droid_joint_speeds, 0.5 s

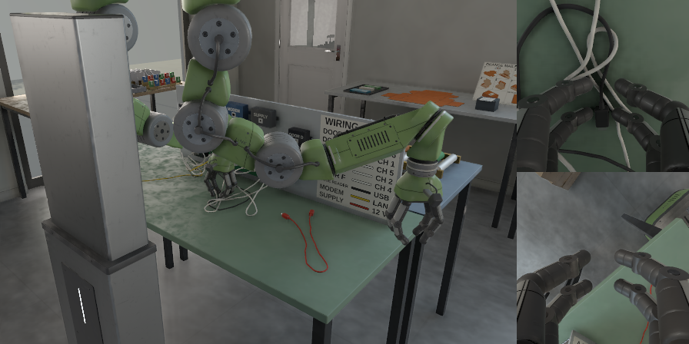R joints 49 -15 66 60 56 -143 -128, 353 -504 185, 0 0 -100, -72 70 0, 24, tips 19 -20 147, 18 20 147, -18 20 147, -18 -20 147. L joints 4 -9 48 47 32 -106 -47, 477 236 20, -4 3 -100, -23 97 4, 22, tips 19 19 146, 18 -19 146, -18 -19 147, -18 19 147. Torso joints 820. Base. Camera -490 -784 665, 70 61 -37, 65 -76 0

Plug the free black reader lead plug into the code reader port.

[0.00, 0.00, 0.00, 0.00, 0.00, 0.00, 0.00, 0.81, 0.000, 0.000, 0.000, 0.000, 0.000, 0.000, 0.000, 0.000, 0.000, 0.000, 0.000, 0.000, -0.01, 0.02, -0.03, -0.02, -0.02, 0.03, 0.00, 0.82, 0.000, 0.000, 0.000, 0.000, 0.000, 0.000, 0.000, 0.000, 0.000, 0.000, -0.004, 0.000, 0.000, 0.000, 0.000, 0.000]
